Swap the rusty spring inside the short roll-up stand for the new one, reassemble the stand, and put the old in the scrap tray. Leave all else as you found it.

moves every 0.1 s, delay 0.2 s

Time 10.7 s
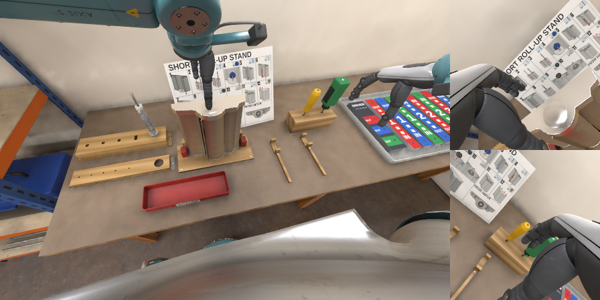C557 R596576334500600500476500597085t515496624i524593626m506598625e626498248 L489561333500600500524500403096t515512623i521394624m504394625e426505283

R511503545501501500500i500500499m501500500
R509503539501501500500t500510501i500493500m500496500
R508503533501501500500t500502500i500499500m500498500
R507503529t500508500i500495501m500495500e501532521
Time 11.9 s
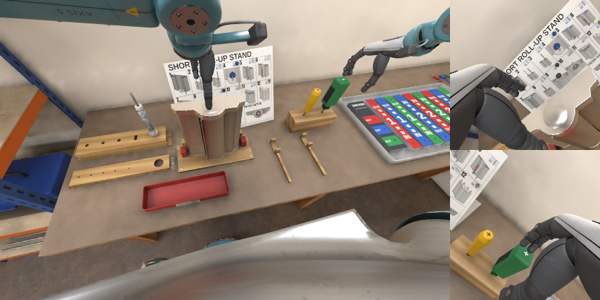C557 R605578367499600502479498598068t515505625i524588625m506588625e629522273 L489561333500600500524500403096t515512623i521394624m504394625e426504283

R500502508500500500500e502525506
R508501505500502500500e502520503
R507499505501502500500e501509502
R503499506e499502505
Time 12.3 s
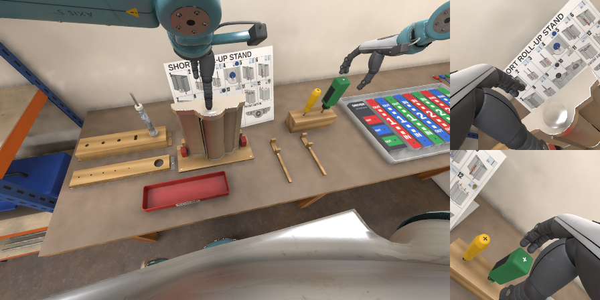C557 R604579371500600502479498598068t515505625i524588625m506588625e628527277 L489561333500600500524500403096t515512623i521394624m504394625e426504283

R500501506e499500506
hold
hold
hold
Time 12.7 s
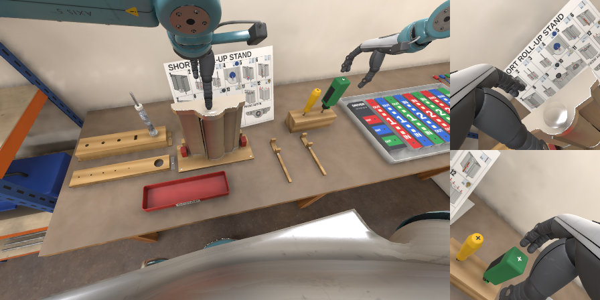C557 R606579373499600503480497598068t515505625i524588625m506588625e628530278 L489561333500600500524500403096t515512623i521394624m504394625e426505283

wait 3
L502501499499500498500
L505504496497499495500
L509508493494498492500e499505502
L513510490491497489500e499505502
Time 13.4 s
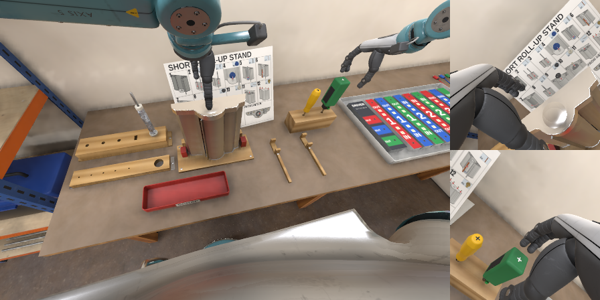C557 R606579373499600503480497598068t515505625i524588625m506588625e628529278 L489561333501600499524499403096t515512623i521394624m504394625e426505283

L517511487488495485500e498506502
L521511484486493482500e496510503
L525510481483491479500e495511503
L529507479480490475500e493513503
